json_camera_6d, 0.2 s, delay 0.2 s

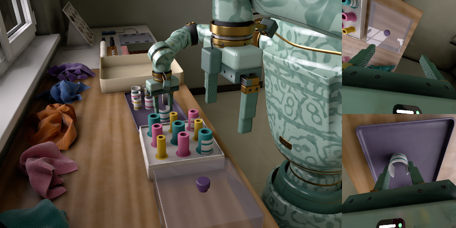R -28 -18 1115, 2 88 48, -90 23 -36, 44. L 98 -8 527, 2 88 47, 34 44 -83, 110. Base. Camera 552, -2 -88 -47
{"right": {"position": [-0.028, -0.018, 1.115], "rotation": [0.428, 0.426, -0.797, -0.903, 0.225, -0.365], "gripper": 0.044}, "left": {"position": [0.098, -0.008, 0.527], "rotation": [0.940, -0.180, 0.290, 0.341, 0.435, -0.833], "gripper": 0.110}, "base": [0.000, 0.000, 0.000]}

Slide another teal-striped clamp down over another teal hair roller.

{"right": {"position": [-0.029, -0.077, 1.069], "rotation": [0.650, 0.352, -0.673, -0.760, 0.325, -0.563], "gripper": 0.040}, "left": {"position": [0.099, -0.008, 0.527], "rotation": [0.940, -0.180, 0.291, 0.341, 0.435, -0.833], "gripper": 0.110}, "base": [0.000, 0.000, 0.000]}
